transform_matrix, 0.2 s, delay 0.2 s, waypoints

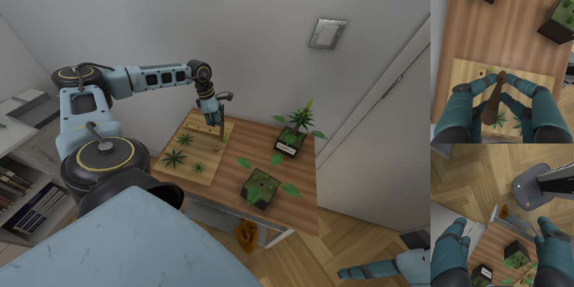R 339 -136 249, 0 0 -100, -87 50 0, 112, tips 19 -66 131, 19 66 131, -19 66 131, -19 -66 131. L 444 433 168, 19 -22 -96, -77 -64 0, 9, tips 19 12 129, 19 -14 130, -19 -6 131, -19 3 130. Base. Head 49 50. Camera 103 60 635, 43 49 -76, 75 -66 0
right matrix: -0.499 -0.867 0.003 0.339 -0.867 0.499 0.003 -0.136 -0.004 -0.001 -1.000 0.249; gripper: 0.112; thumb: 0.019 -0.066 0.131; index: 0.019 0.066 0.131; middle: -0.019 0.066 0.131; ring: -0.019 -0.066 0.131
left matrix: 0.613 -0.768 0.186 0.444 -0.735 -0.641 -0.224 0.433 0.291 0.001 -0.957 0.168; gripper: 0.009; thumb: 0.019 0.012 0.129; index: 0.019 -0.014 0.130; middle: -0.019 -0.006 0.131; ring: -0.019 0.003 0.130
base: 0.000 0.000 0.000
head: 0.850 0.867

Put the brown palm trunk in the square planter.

right matrix: -0.500 -0.866 -0.003 0.338 -0.866 0.500 0.000 -0.136 0.001 0.003 -1.000 0.249
left matrix: 0.546 -0.821 0.167 0.472 -0.785 -0.570 -0.242 0.328 0.294 0.001 -0.956 0.208; gripper: 0.000; thumb: 0.019 -0.012 0.115; index: 0.019 0.024 0.104; middle: -0.019 0.031 0.100; ring: -0.019 -0.033 0.099
